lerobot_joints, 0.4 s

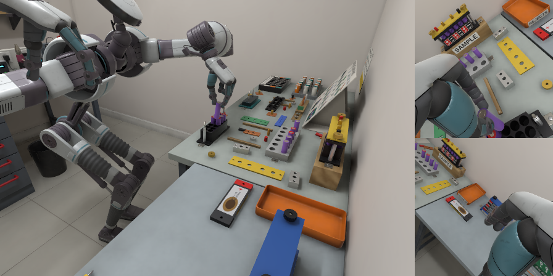R joints 147 111 -54 126 -72 102 -162, 340 -542 1161, 1 0 -100, 100 1 1, 119, tips 21 -14 152, 30 130 154, 6 130 155. L joints 129 26 -77 122 69 -95 74, 608 -86 962, -9 6 -99, -95 30 10, 5, tips 21 -40 153, 24 -76 155, 9 -55 79. Torso joints 270. Base. Camera 733 -971 1296, -16 86 -49, 98 20 2
{"right_j1.pos": 147.0, "right_j2.pos": 111.5, "right_j3.pos": -53.9, "right_j4.pos": 126.0, "right_j5.pos": -72.5, "right_j6.pos": 102.2, "right_j7.pos": -162.0, "right_grip.pos": 100, "right_thumb_x.pos": 21.3, "right_thumb_y.pos": -13.6, "right_thumb_z.pos": 151.9, "right_index_x.pos": 29.9, "right_index_y.pos": 129.6, "right_index_z.pos": 153.6, "right_middle_x.pos": 5.7, "right_middle_y.pos": 130.3, "right_middle_z.pos": 154.5, "left_j1.pos": 129.4, "left_j2.pos": 25.9, "left_j3.pos": -76.8, "left_j4.pos": 122.1, "left_j5.pos": 68.9, "left_j6.pos": -95.4, "left_j7.pos": 74.5, "left_grip.pos": 4, "left_thumb_x.pos": 21.4, "left_thumb_y.pos": -40.3, "left_thumb_z.pos": 152.8, "left_index_x.pos": 23.7, "left_index_y.pos": -75.6, "left_index_z.pos": 154.6, "left_middle_x.pos": 8.7, "left_middle_y.pos": -55.0, "left_middle_z.pos": 78.8, "t1.pos": 269.6, "forward.pos": 0.0, "left.pos": 0.0, "turn_left.pos": 0.0}

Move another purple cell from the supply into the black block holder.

{"right_j1.pos": 147.0, "right_j2.pos": 111.5, "right_j3.pos": -53.9, "right_j4.pos": 126.0, "right_j5.pos": -72.4, "right_j6.pos": 102.2, "right_j7.pos": -162.0, "right_grip.pos": 100, "right_thumb_x.pos": 21.2, "right_thumb_y.pos": -13.5, "right_thumb_z.pos": 151.9, "right_index_x.pos": 30.0, "right_index_y.pos": 129.5, "right_index_z.pos": 153.6, "right_middle_x.pos": 5.7, "right_middle_y.pos": 130.2, "right_middle_z.pos": 154.5, "left_j1.pos": 127.1, "left_j2.pos": 26.4, "left_j3.pos": -78.5, "left_j4.pos": 123.3, "left_j5.pos": 66.3, "left_j6.pos": -94.8, "left_j7.pos": 75.2, "left_grip.pos": 0, "left_thumb_x.pos": 22.4, "left_thumb_y.pos": -52.2, "left_thumb_z.pos": 149.7, "left_index_x.pos": 25.4, "left_index_y.pos": -62.7, "left_index_z.pos": 150.7, "left_middle_x.pos": 8.6, "left_middle_y.pos": -54.6, "left_middle_z.pos": 79.0, "t1.pos": 269.6, "forward.pos": 0.1, "left.pos": 0.1, "turn_left.pos": 0.0}
